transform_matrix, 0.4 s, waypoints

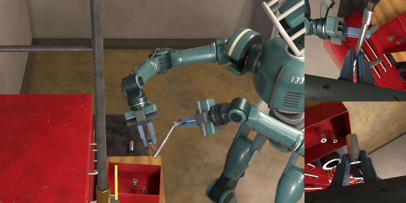R 578 -216 190, 27 66 -70, -69 64 34, 21. L 529 -119 307, 27 -78 -57, 38 63 -68, 7. Camera 1530 587 1426, -58 -49 -65, -67 74 4
right matrix: -0.675 -0.688 0.268 0.578 -0.388 0.640 0.663 -0.216 -0.628 0.343 -0.699 0.190; gripper: 0.021
left matrix: -0.887 0.375 0.269 0.529 0.032 0.630 -0.776 -0.119 -0.460 -0.680 -0.571 0.307; gripper: 0.007

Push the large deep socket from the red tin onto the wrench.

right matrix: -0.784 -0.609 -0.120 0.490 -0.438 0.405 0.803 -0.182 -0.441 0.682 -0.584 0.228; gripper: 0.000
left matrix: -0.886 0.377 0.270 0.529 0.031 0.629 -0.776 -0.119 -0.463 -0.680 -0.569 0.308; gripper: 0.000
